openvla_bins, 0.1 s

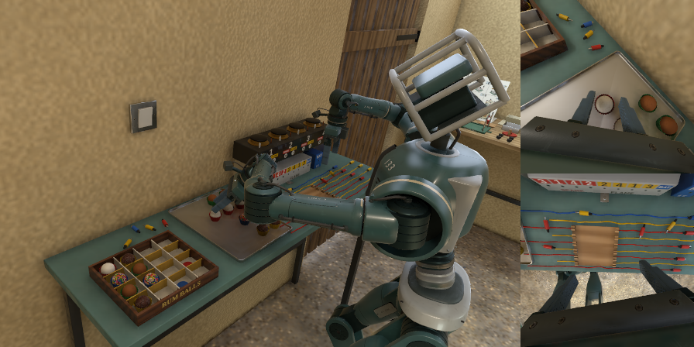R 254 -66 1416, -9 89 45, 45 -37 81, 110. L -140 100 1259, -74 60 32, 2 -46 89, 43. Base. Camera 731, 10 -89 -45

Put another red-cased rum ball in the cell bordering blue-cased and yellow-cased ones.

128 128 128 128 128 128 255 127 132 131 128 128 128 116 128 128 128
